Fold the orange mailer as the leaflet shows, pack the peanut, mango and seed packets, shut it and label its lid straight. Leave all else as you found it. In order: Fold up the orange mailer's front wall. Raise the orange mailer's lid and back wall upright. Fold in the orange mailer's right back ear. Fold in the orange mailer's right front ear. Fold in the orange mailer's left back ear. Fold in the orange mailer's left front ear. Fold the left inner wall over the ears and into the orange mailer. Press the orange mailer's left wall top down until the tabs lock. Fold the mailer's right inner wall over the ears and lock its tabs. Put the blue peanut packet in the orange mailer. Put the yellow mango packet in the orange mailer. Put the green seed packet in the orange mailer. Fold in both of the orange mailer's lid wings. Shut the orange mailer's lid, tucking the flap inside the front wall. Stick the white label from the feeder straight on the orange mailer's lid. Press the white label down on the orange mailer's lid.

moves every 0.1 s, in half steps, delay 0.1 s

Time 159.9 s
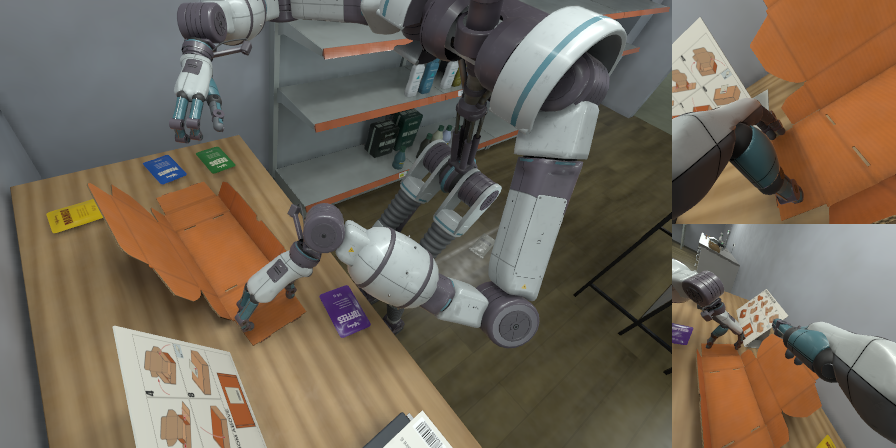C547 R435629422503596472494472404000t584618598i533600630m507605638e466596569 L486687352500600501575499566096t521500654i530384655m506383654e616667346

R424548540511494493500 L436490572501498498500t500504499i500498499m500499500e413516539
R430564535511500493500 L427496579t500504499e408512544
R441578526511506495500 L424500582e410510550
R450578521509508496500 L429500576i500499500e417506548
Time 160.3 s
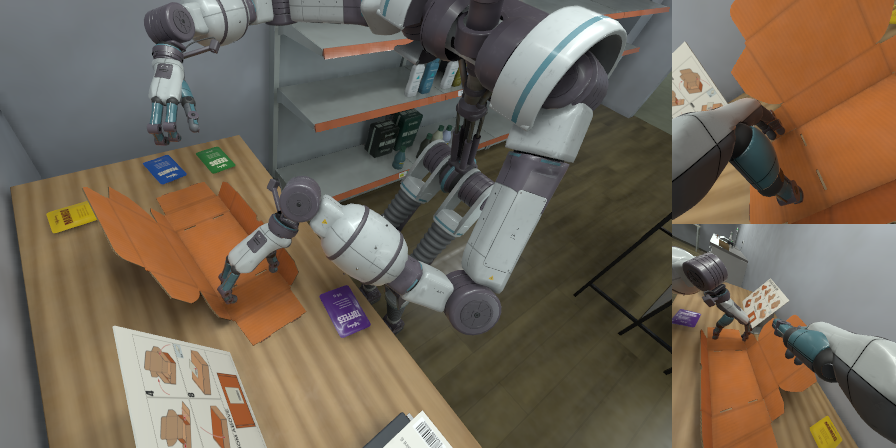C547 R420640430509597479496480402000t584618598i533600630m507605638e465598567 L472685367501600502574498567098t521502653i530383654m506382654e599670353

R472550513 L459500548
L488500516
L502500499
hold
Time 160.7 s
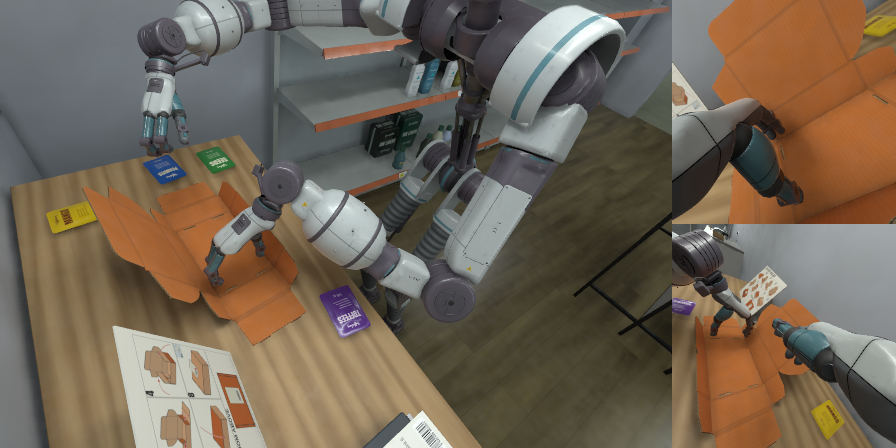C547 R415648433510598482493483402000t584618598i533600630m507605638e465601566 L465685376501600501574498567099t521502653i530382654m506382654e587671360

hold
hold
R476536510504504499500 L467502533
R456568520507506496500 L441506561
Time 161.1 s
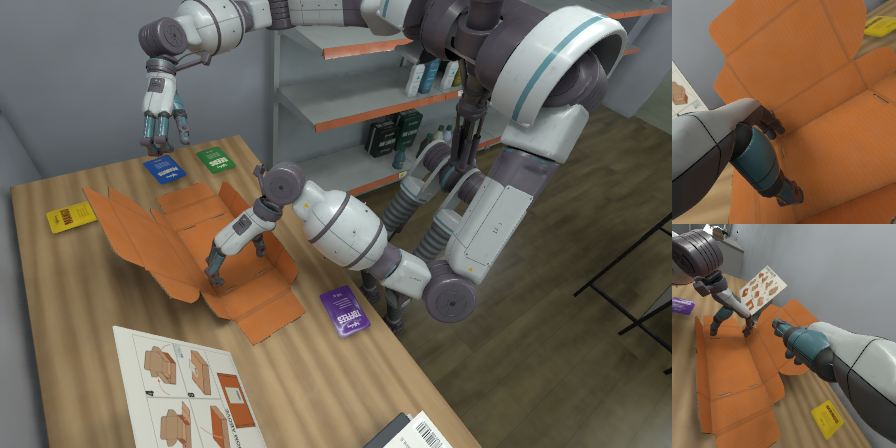C547 R415649433510598482492483402000t584618598i533600630m507605638e465601566 L464685376501600501574498567099t521502653i530382654m506382654e588671360

R446588524509508494500 L436520564
R450580521507508496500 L452532547e460500531
R472550511 L475524525
R493516504502502501500
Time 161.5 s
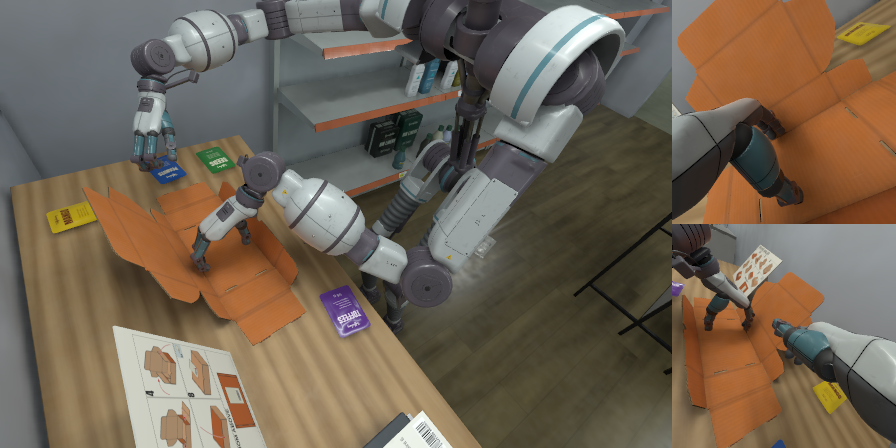C547 R405666438513598487486489402000t584618598i533600630m507605638e465606562 L453690388502600501574498567099t521502653i530382654m506382654e577671368

R502498499
hold
hold
hold
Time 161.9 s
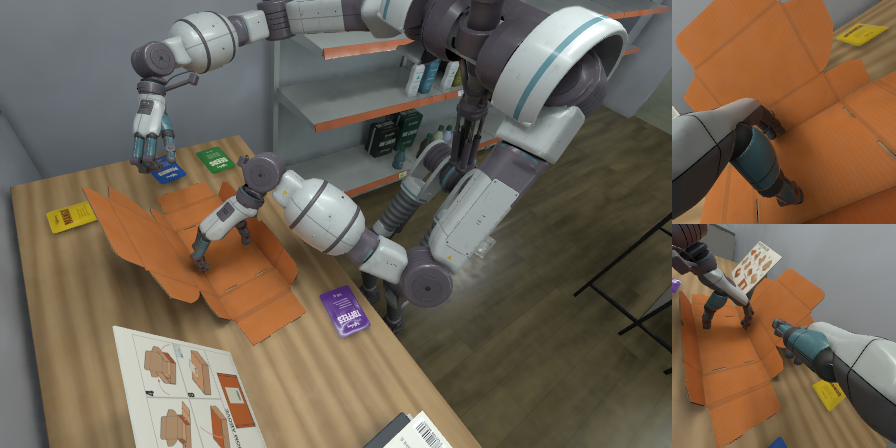C547 R405666438512598488486489402000t584618598i533600630m507605638e465607561 L453690388501600501574498567099t521502653i530382654m506382654e576671369

L498502499
R501500502
hold
hold
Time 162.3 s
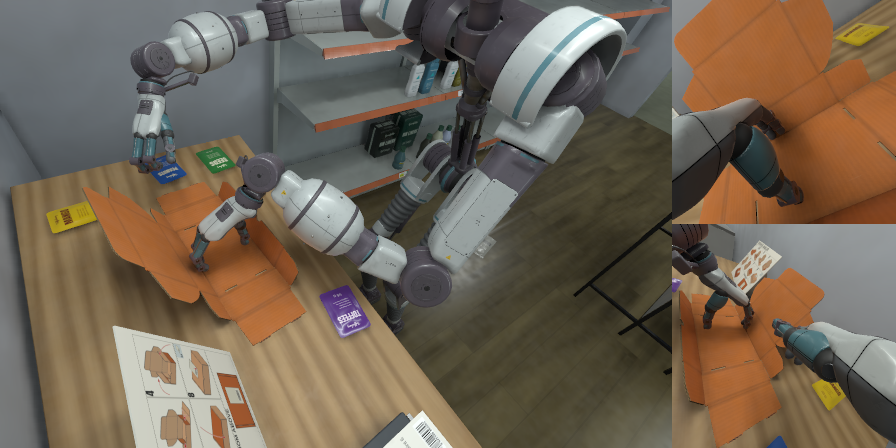C547 R405666439512598488486489402000t584618598i533600630m507605638e465607561 L452690388501600501574498567099t521502653i530382654m506382654e576671369

R500500500
hold
Rt502497502i500501503 L500502500
Rt514474517i499507514m500503504
Rt507436540i498522521m500510510
Rt473404550i498530516m499517513
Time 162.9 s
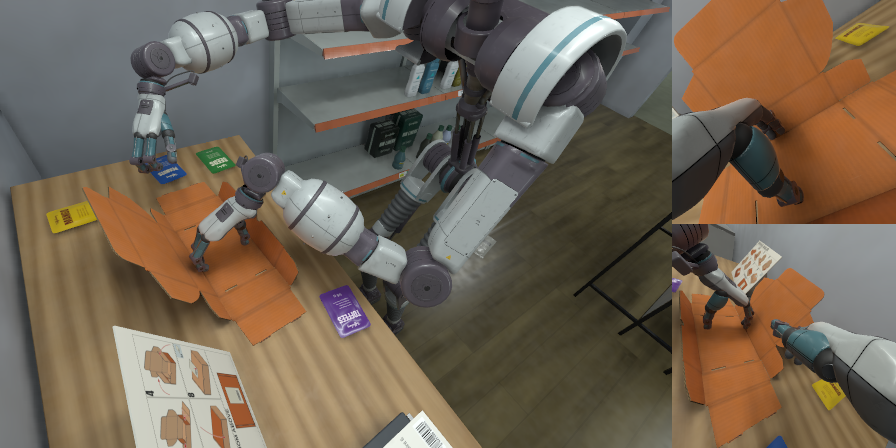C547 R405666439512598488486489402000t593603609i533606640m507608641e465607562 L452690388501600501574498567099t521502653i530382654m506382654e576671369

Rt428399535i498522506m499516510
Rt438434515i498505502
Rt460470500m500506503
Rt487486497i500497502m500505502
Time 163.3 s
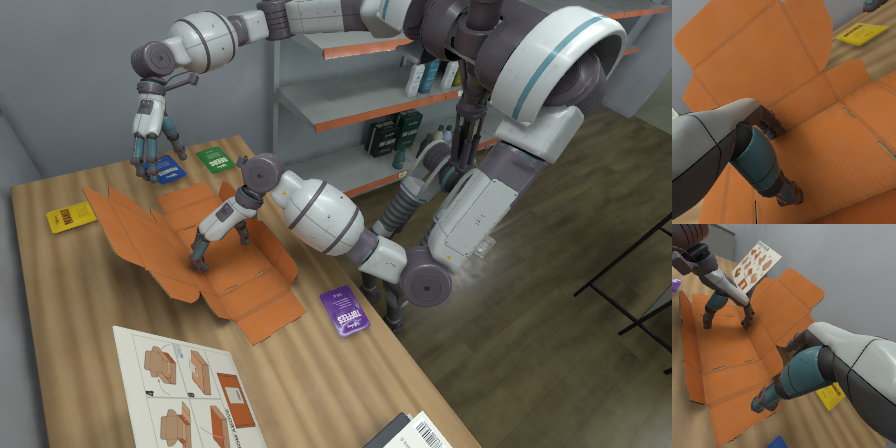C547 R405666439512598488486489402109t536500656i530633652m506626653e465607562 L452690388501600501574498567099t521502653i530382654m506382654e576671369

Rt493493498
Rt497495498
hold
R491508488502502491500t500505501i500494501m500496500 L502506501
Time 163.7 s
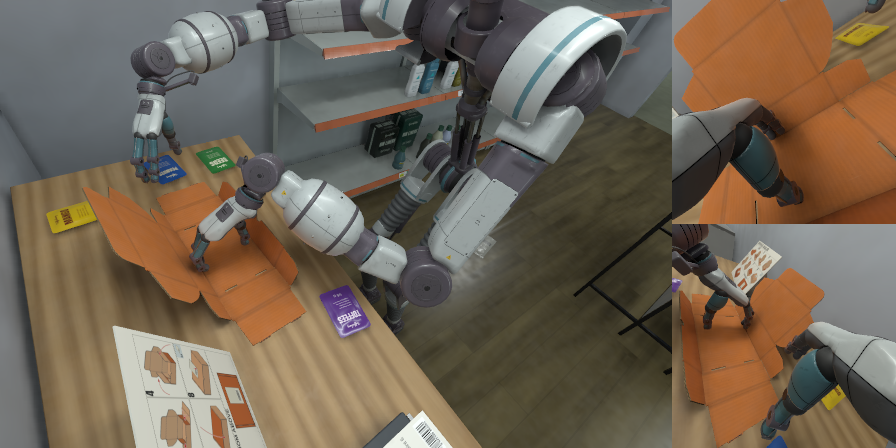C547 R405666439512598488486489402119t522486652i530630654m506631655e465607562 L452690388501600501574498567099t521502653i530382654m506382654e576671369

R475524469505510478500t500509502i500490501m500493500 L507518504500504500500
R465538451504514468500t500511502i500489501m500490500e471530419 L510528506
R459542447506516466500t500510501i500496500m500490500e468530409 L509530504500506500500
R458540449506516467500i500496500m500495500 L507524504
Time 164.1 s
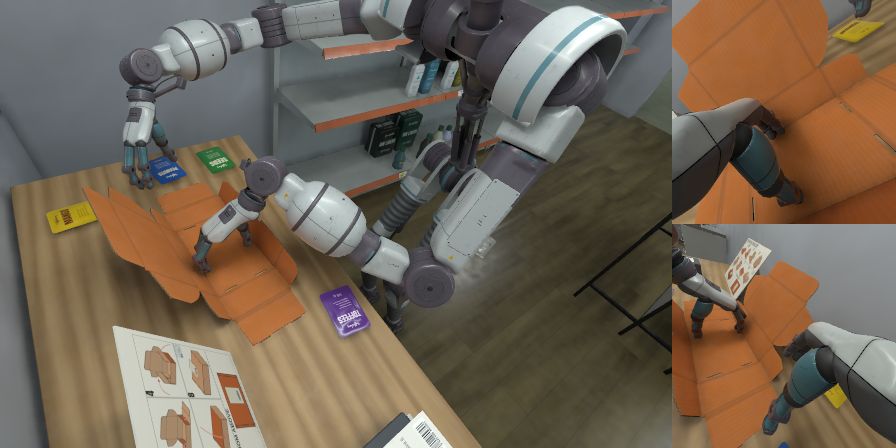C547 R401671433526596488479494402107t522494653i530619655m506623655e461611552 L454693389501600501575498566099t521502653i530382654m506382654e579672369

R461546452508516467500m500495500
R471544458505514470500t500498500i500495500m500497500 Lm500501502
R490550470505510478500t499496499i500500499m500499500
R515558488503506487500t500501499i500501500m500499500
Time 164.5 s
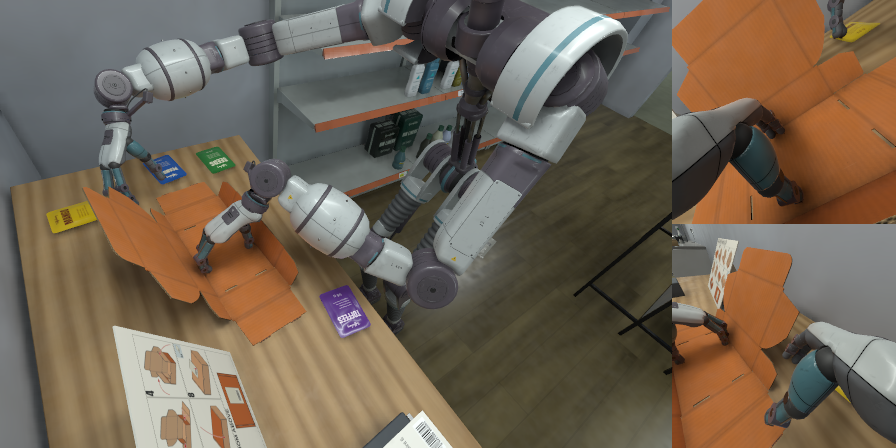C547 R395679423548587487468504405095t522500654i530615655m506616655e455618531 L454694389499600500577501564100t521501653i530382654m506380653e580672369

R536556503501504496500t500506500i500496501m500497500 Lm500502502
R541546514t500498499i500500501m500499500
R534522518499500502500t500499500i500501500e514502540
R527504524495494503500m500501500e513496542 Lm500503502
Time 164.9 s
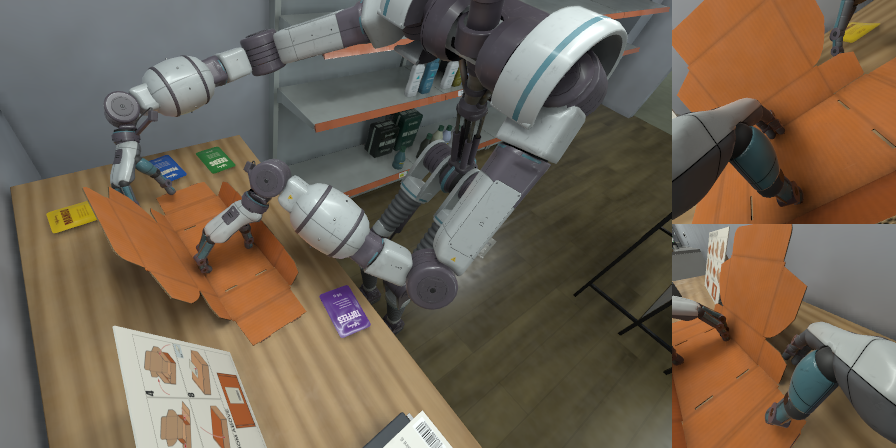C547 R401691423552584487466507406091t522502654i530613655m506614655e458623531 L454694389499600499577501564100t521502653i530382654m506381654e580673369

R526494535487486507500t500501500m500501500e517500549 Lt501501500
R527496539483480513500e521506550 Lm500503502
R521494534480476518500e519506541
R523494523483474521500 Lm500504502
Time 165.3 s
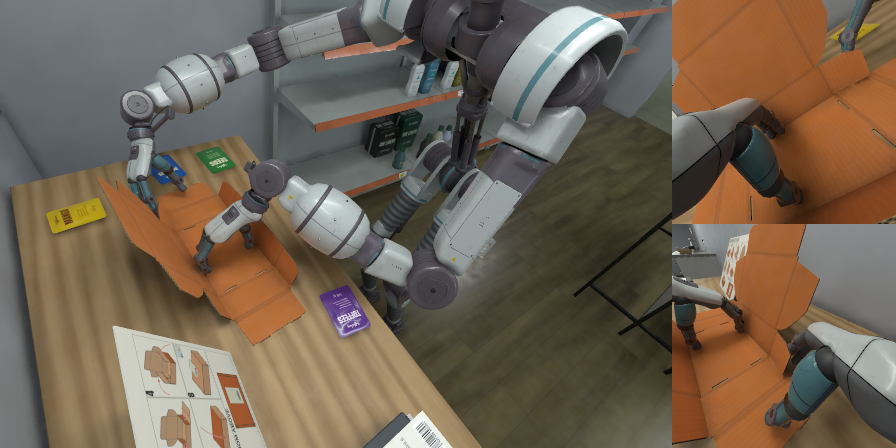C547 R407691429548586485474498404095t521501653i530616655m506615655e462623541 L454694389499600499577501564100t521502653i530382654m506381654e580672369

R525496516488476526500 Lm501504502
R527494508493476529500i500498500
R530494503495476528500 Lm501504502
R532494496497476530500
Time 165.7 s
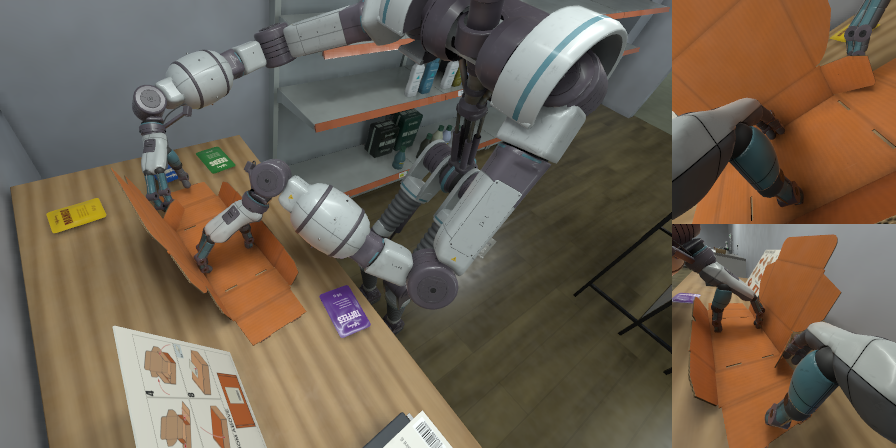C547 R412689433533593484493486401094t521501653i529616655m506615655e465623549 L454694389499600499577502564100t522502653i530382654m506381655e580672369

R535494491497476530500
R532494481499476529500i501500500
R530498472501474529500 Lt500499501m501505502
R525500462501472527500
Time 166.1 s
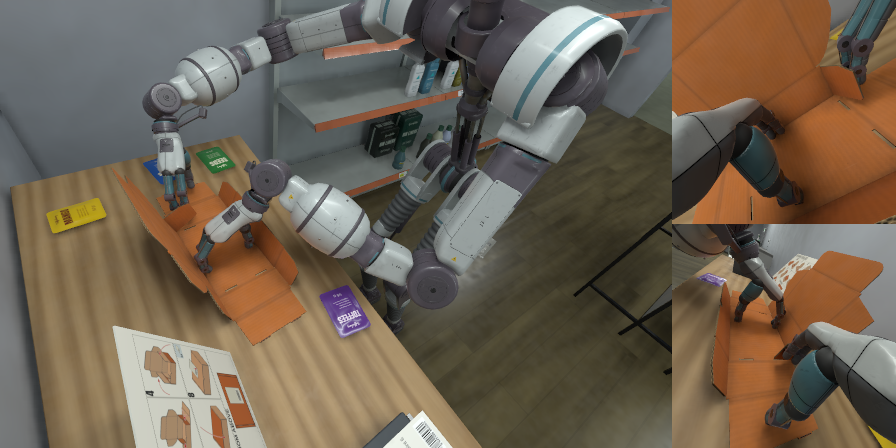C547 R419688431512599488517486402094t521501653i530614655m506615655e466621553 L454694389499600499577502564100t522502653i530382654m506381655e580672369

R520502458502470522500e486502469
R512504451502468516500i500501500e479506452
R502506446501466512500 Lm500505501
R498514443502472508500m500501500 Lt500500499
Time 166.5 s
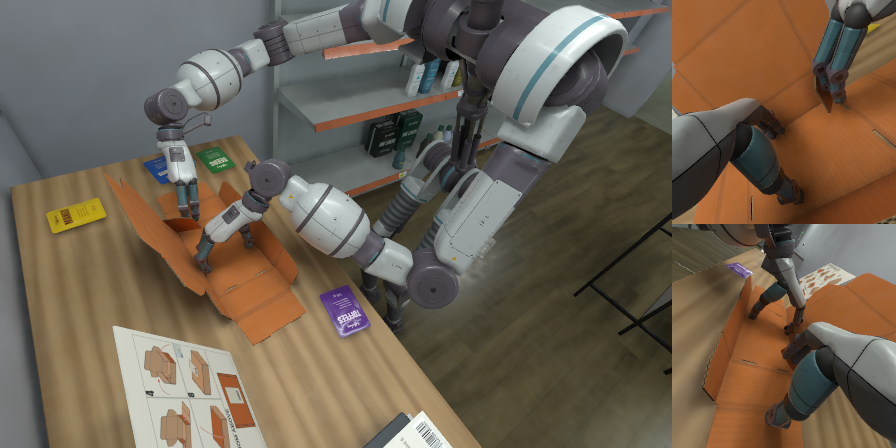C547 R422688423499599490537491408094t521501653i530615655m506615655e464622547 L454693389499600499576502564100t522502654i530382654m506381655e580672369

R493516442505484505500
R493512456
R496506478 Lt500499500m501505501
R497502497m500502500
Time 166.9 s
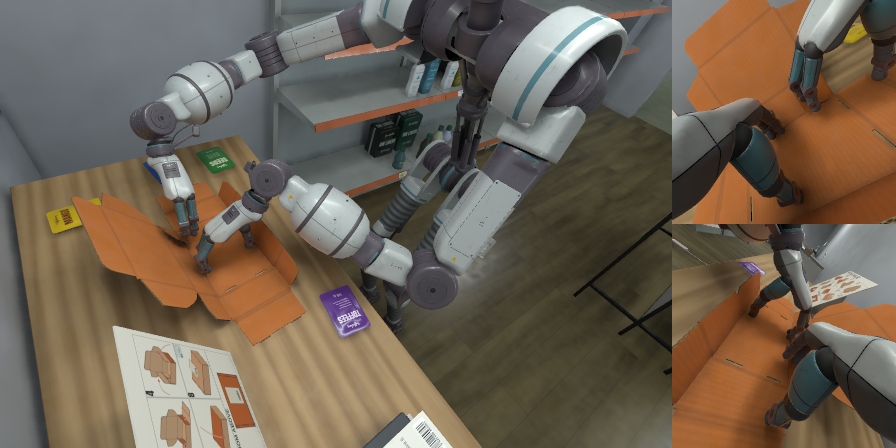C547 R422691412497600492550494414094t521501653i530615655m506615655e460625533 L454694389498600499577502564100t522503653i530382654m506382655e580672369

hold
hold
hold
R500494533499508498500 Lt499499500
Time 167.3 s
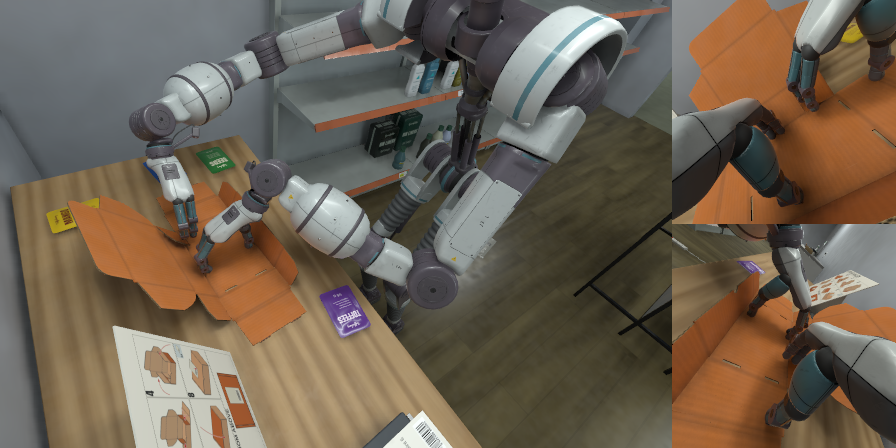C547 R421691412497600492550494413094t521501653i530615655m506616655e460625533 L454694389499600499576502564100t522502653i530382654m506382655e580672369

R503484567497516495500
R503476584495518495500 Lt499498500m500505501
R503472584498514499500m500499500e521460590
R504460586502496506500
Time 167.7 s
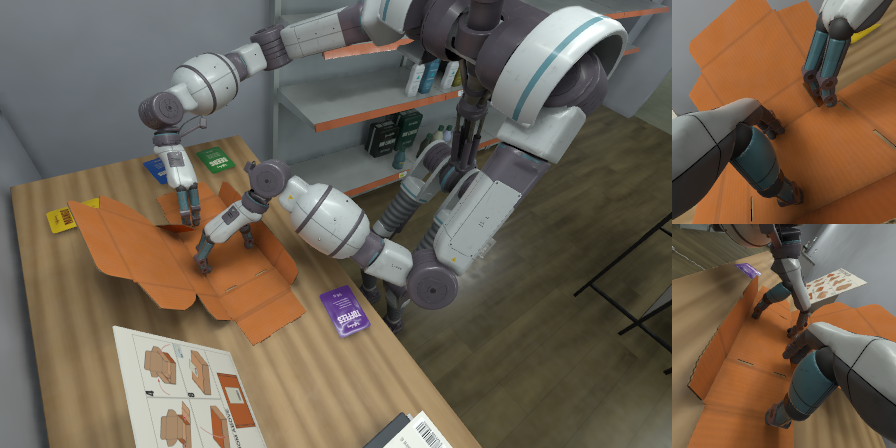C547 R422688423498599490541492409095t521501653i530615655m506616655e464622546 L454694389499600499576502564099t521502653i530382654m506382654e580672369

R504450588504478514500
R516456593506472515500
R525466597508474514500
R541488595508484514500 Lt500499501
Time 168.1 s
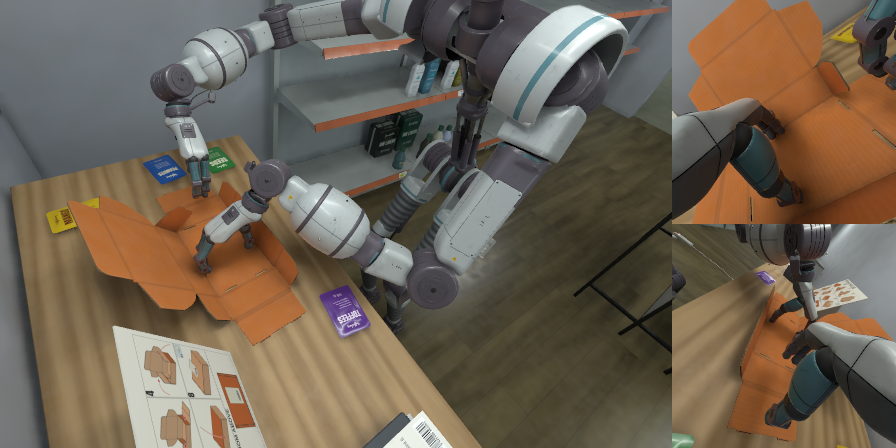C547 R424678441490599491551497414094t521501653i530615655m506616655e467611562 L454694389499600499577502564099t521502653i530382654m506382654e580672369

R557508591508492514500
R564520587507496513500
R561522577507498511500 Lm500506501
R544528551506500509500 Lt501500500
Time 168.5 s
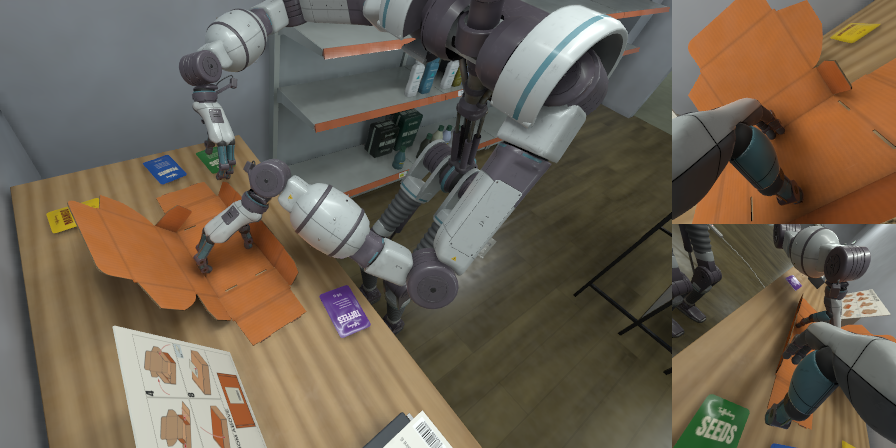C547 R436678463478597496557510418094t521501653i530615655m506616655e478594583 L454694389499600499577501564099t521501654i530382654m506382654e580672369

R524536521503500505500
R506546490e493516489
R492552471e485540473 Lt501501499
R486540469
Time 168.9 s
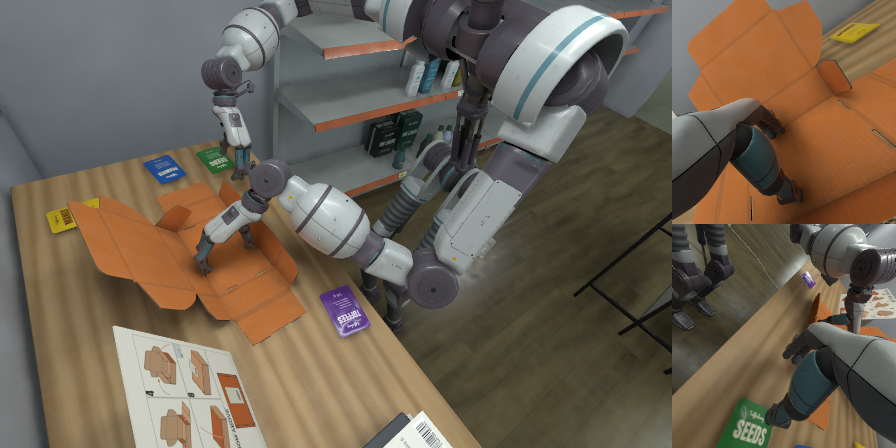C547 R441686466474597498557514419094t521501653i530615655m506616655e478596583 L454694389499600499577501564099t521501654i530382654m506382654e580672369

R483524475 Lt501501500m501507502
R471502475499500498500
R459490469497500497500
R451486461497500490500
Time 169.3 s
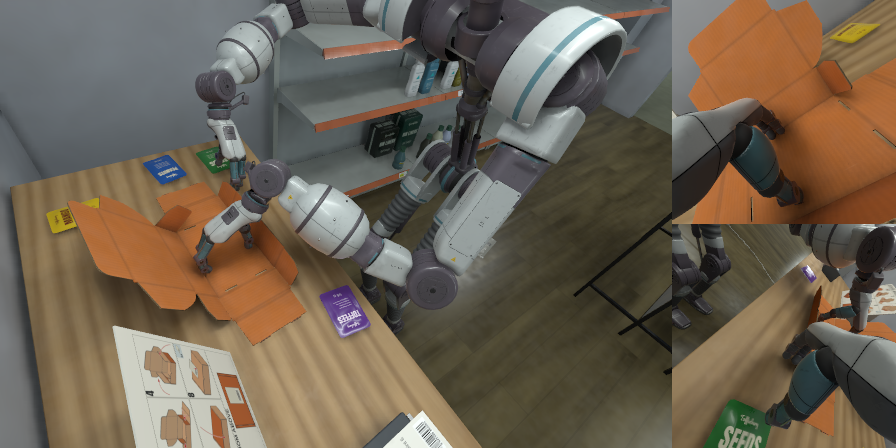C547 R437690461475597498557513419094t521501653i530615655m506616655e476601579 L454694389499600499577502564100t522502653i530382654m506382654e580673368

R451490453498502486500
R458494443497502480500
R469498438496502478500
R485504434498500476500 Lm500506501
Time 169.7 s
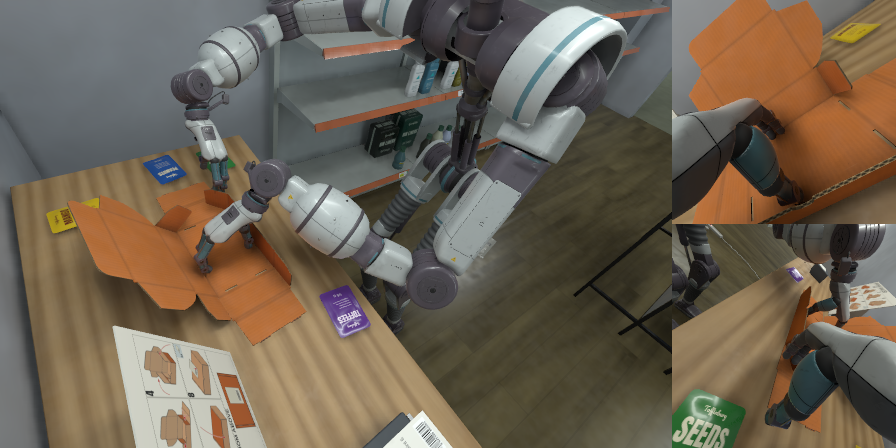C547 R428688452485599496557505418094t521501653i530615655m506615655e471610568 L454694389499600499577502564100t522502653i530382654m506382655e580672368

R499508434497500474500m499501500
R516510436502500477500e479532435
R529510443508500482500e482522445 Lt500500499
R544506454510500489500e488514462
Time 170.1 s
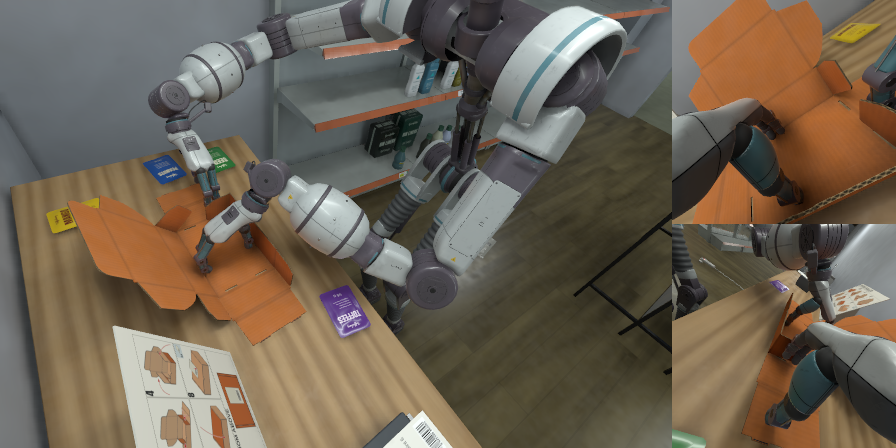C547 R430689437505600495557493418094t521501653i530615655m506615655e464620551 L454694389499600499577502564100t521502653i530382654m506382654e580672368

R556508467509500496500e497510482 L505520503
R555508482506500500500e502504499 Lt500499500
R546510492
R499502502
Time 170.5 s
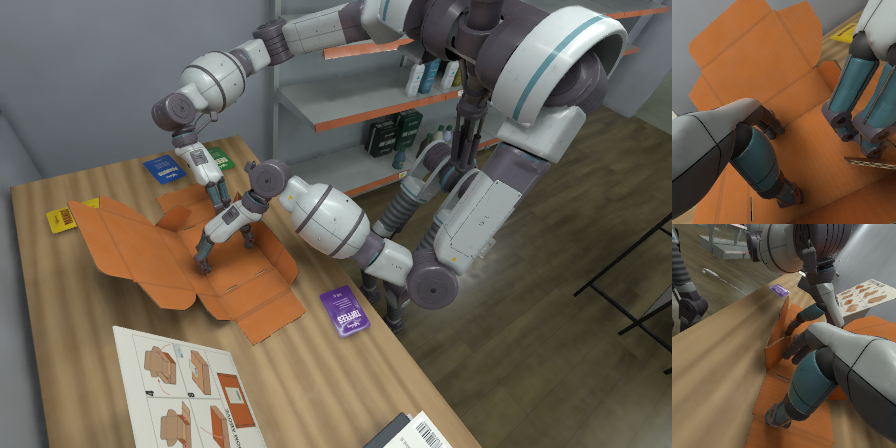C547 R440690431508600501557496418094t521501653i530614655m505616655e464621549 L454694389498600499577502564100t522502652i530382654m506382654e580672368

R451492511496500499500 Lt500499501
R435486519491500498500i500501500
R444482525491500498500
R463460524494500502500
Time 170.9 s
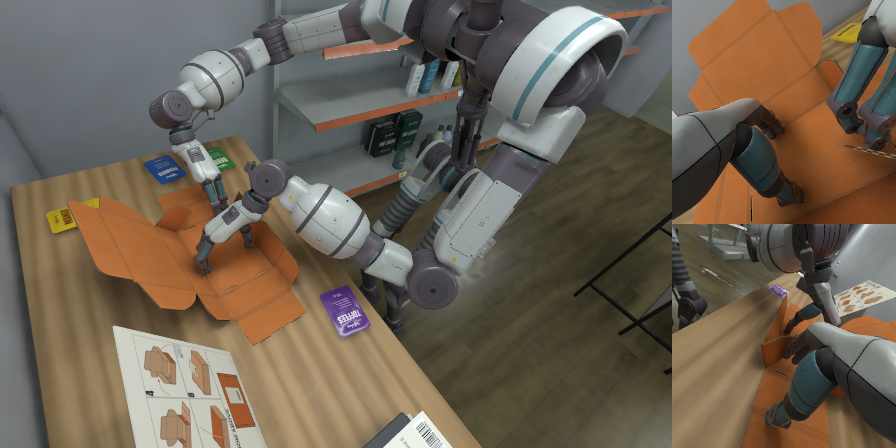C547 R433688434509600497557492418094t521501653i530616655m505616655e464620550 L454694389499600499577502564099t522502653i530382654m506382654e580672368

R476438521497500503500i500499500 L505516503t499499500
R482424519497500503500e494460526 L505496503
R484424519 L503476503
R488450511498500501500 L498474501t500501500
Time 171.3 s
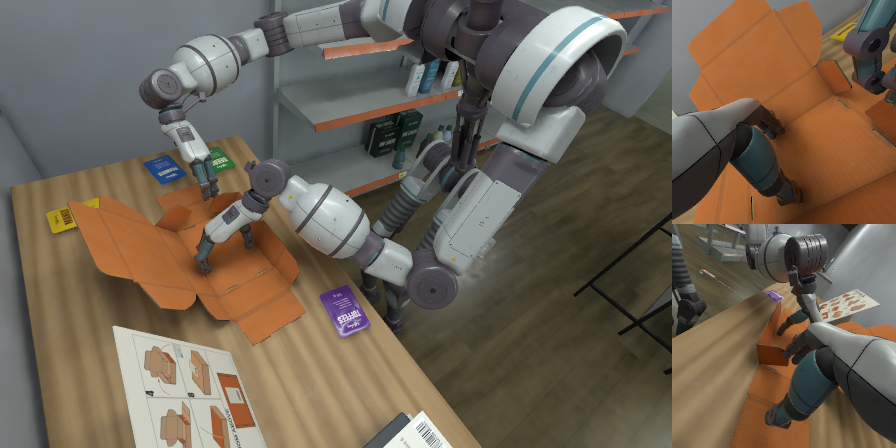C547 R428677438507600494557491419094t521501653i530615655m505616655e464615554 L455693389500600499577501564098t521501653i530382654m506384655e580672368

R497484505 L500488500m500497499
Lm500495499
hold
hold
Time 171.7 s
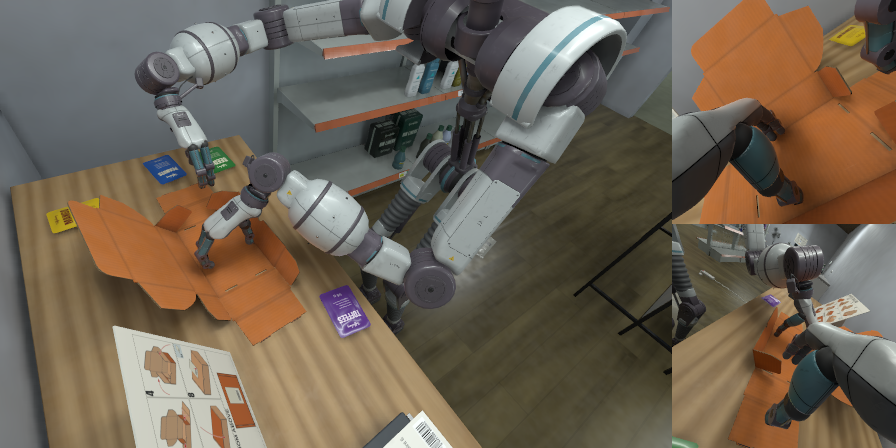C547 R427670439507600493557490419094t521501653i530615655m505616655e463612556 L455690390501600501577499564098t521502653i530382654m506385655e579672368

Lm500499500
R502502499
L502502499
R502502499
L502502499
hold
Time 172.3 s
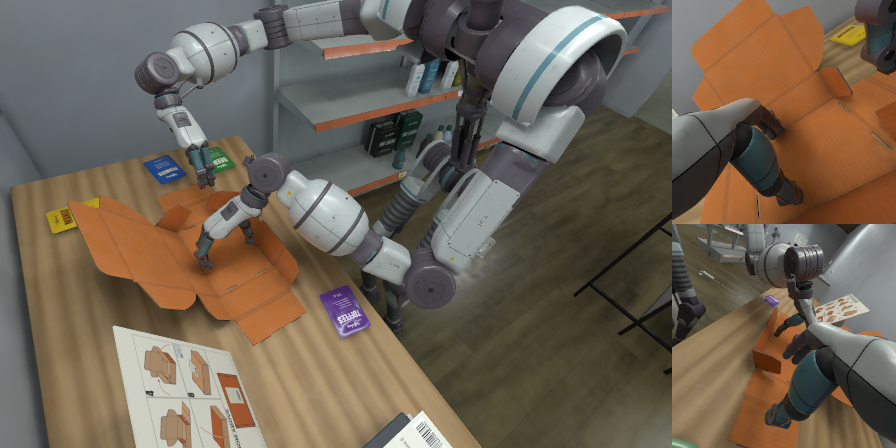C547 R427670439507600493557490419094t521501653i530615655m505616655e463612556 L455690390501600501577498564099t521502653i530382654m506383655e579672368

hold
R510502483502516501500 L504460499
R518502466504532501500 L507418496e475482484
R522498459504538501500 L516396490500504500500
R522498459504538501500 L530406480500510500500e491472451
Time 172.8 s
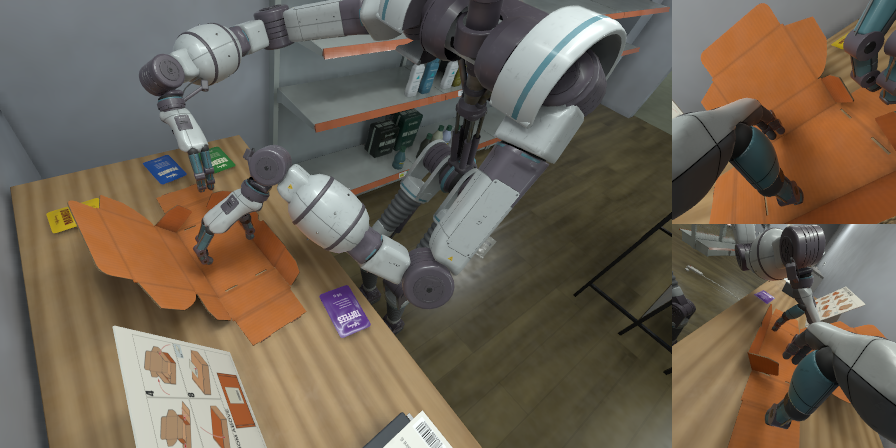C547 R429671436506600494548492413094t521501653i530615655m505616655e464612556 L456681389501600501577498564099t521502653i530382654m506383655e576670367

R524500459503536503500 L557432465501520504500e539478426
R522498457503536503500 L579454446502530506500e586486416
R524498459502538501500 L593470437502534508500e617490416
R524496459502538501500 L595474436504534507500e628482419
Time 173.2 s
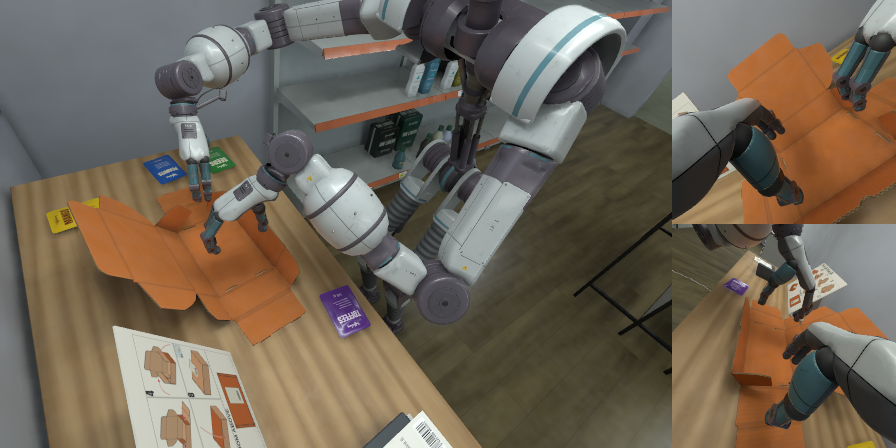C547 R433671427504600496523496403094t521501653i530615655m505616655e464612557 L466666382498600501585501553099t521502653i530382654m506383655e584666354

R522498459503538503500 L592480433504536507500e635470422
R521498460505536503500 L581482429504538507500e635458424
R521502460504536501500 L558494421506538507500e620450428
R520500458503536503500 L533504411510538508500e599446435
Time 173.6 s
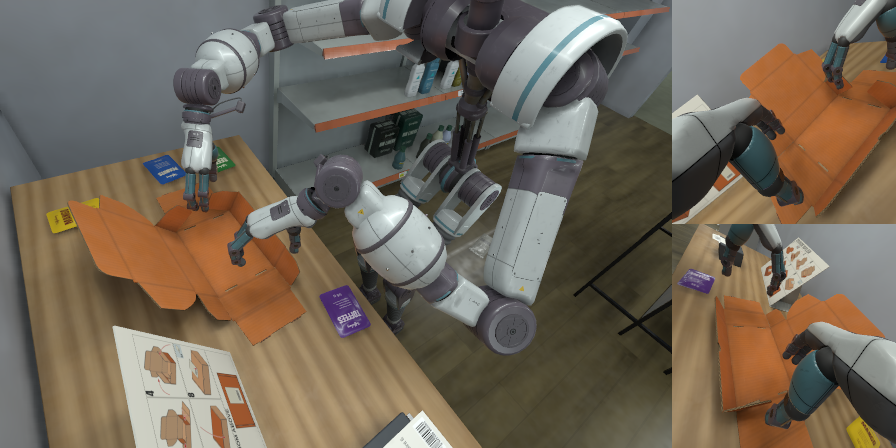C547 R438670417502600499492500400094t521501653i530615655m505616655e463614553 L486661366492600504596506526099t521502653i530382654m506383655e617657333

R519502462503538503500 L510514402512538507500e572446444
R518504464502538501500 L496516404512536505500e548450454
R513510470502536501500 L494510437507522504500
R512514474502536501500 L498506476
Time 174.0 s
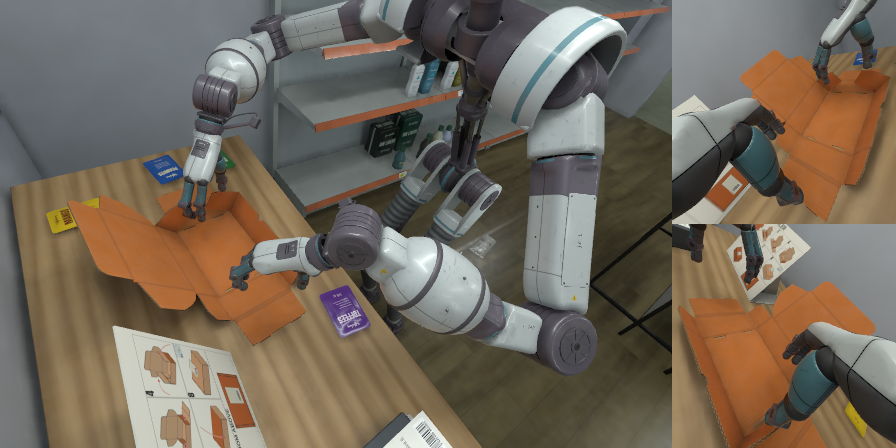C547 R442670409502600501465502406094t521501653i530615655m505616655e463620546 L488664347491599513600509501099t521502653i530382654m506383655e627647323

R511518479501538502500
R510518481501538502500
R511522480501536502500
R510524481501536502500
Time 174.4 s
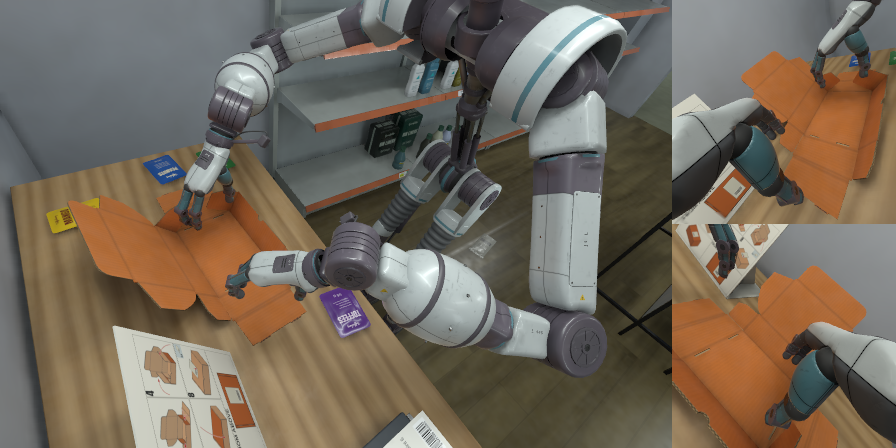C547 R444673405502600501443502418094t521501653i530615655m505616655e464627541 L488664346490599514599510500099t521502653i530382654m506383655e627648323

R508540483501534502500e514540467
R507556486501528502500e517540471
R506572490501516502500e520538482
R503578497e521530493
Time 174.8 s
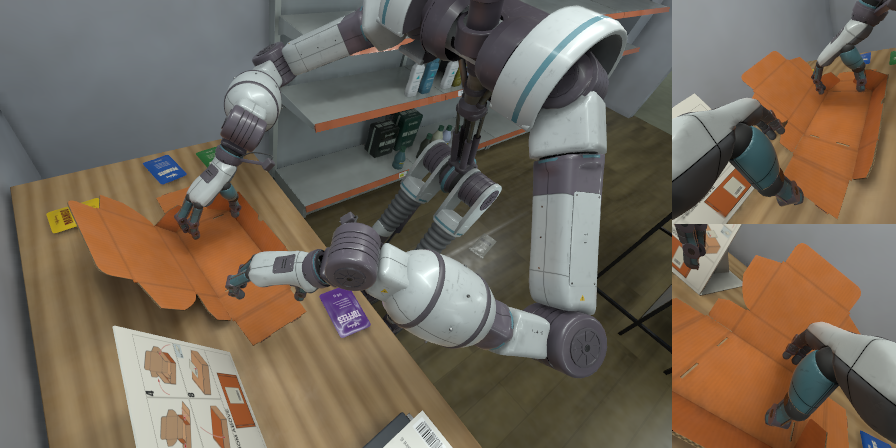C547 R445681401502600501425502434094t521501653i530615655m505616655e467635534 L488664346490599514599510500099t521502653i530382654m506383655e627648323

R500554500502502499500
hold
L500500500
hold
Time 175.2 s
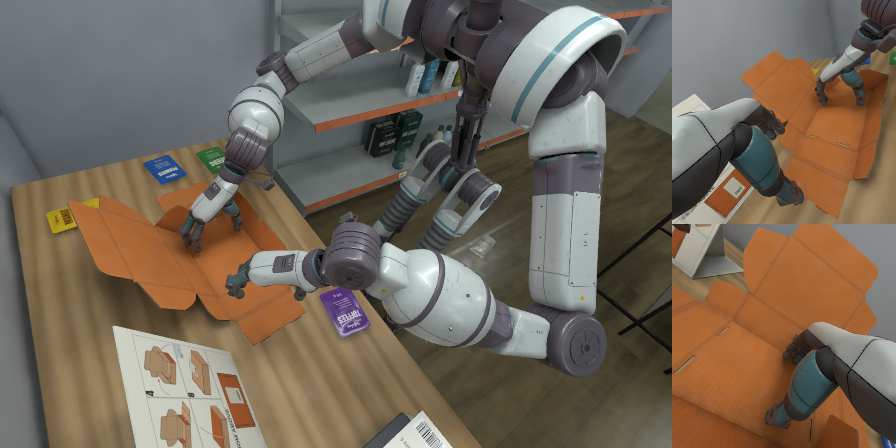C547 R446692401502600501423503436094t521501653i530615655m505616655e470639533 L488664346490599514599510500099t521502653i530382654m506383655e627648323

hold
hold
hold
R498498501 L498498501
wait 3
